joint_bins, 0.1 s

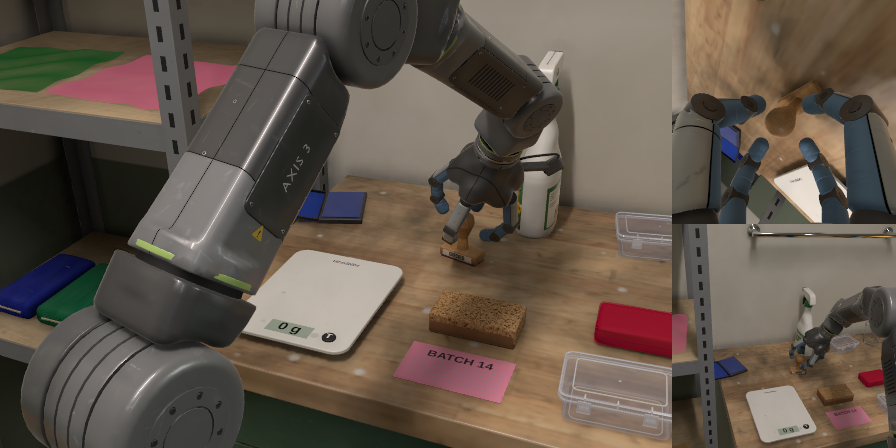R joints 60 40 1 80 -146 -48 -26, 433 -497 69, 50 -2 -87, -50 81 -30, 54, tips 0 -35 147, 35 0 147, 0 35 147, -35 0 147. Camera -439 2 566, 84 -29 -45, -35 -94 -4

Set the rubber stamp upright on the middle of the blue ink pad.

127 129 128 128 128 128 128 76 128 128 129 131 128 130 128 130 130 126 128 130
